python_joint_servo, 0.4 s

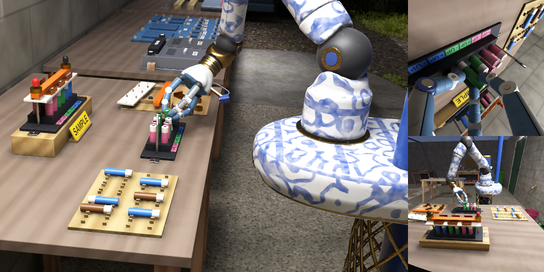R joints 38 46 -18 113 74 70 -163, 445 -188 78, 54 59 -61, 35 50 79, 22, tips 0 -28 147, 14 6 151, -12 3 150. Torso joints 591. Base. Camera 269 1100 557, 6 -92 -39, -99 -9 5
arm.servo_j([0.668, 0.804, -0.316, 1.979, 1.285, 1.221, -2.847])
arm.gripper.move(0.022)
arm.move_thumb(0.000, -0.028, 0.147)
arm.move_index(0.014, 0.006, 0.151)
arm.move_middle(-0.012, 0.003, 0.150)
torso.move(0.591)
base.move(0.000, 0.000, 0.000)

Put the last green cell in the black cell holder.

arm.servo_j([0.669, 0.817, -0.310, 1.974, 1.293, 1.216, -2.853])
arm.gripper.move(0.007)
arm.move_thumb(0.000, -0.028, 0.146)
arm.move_index(-0.001, 0.003, 0.145)
arm.move_middle(0.001, 0.002, 0.145)
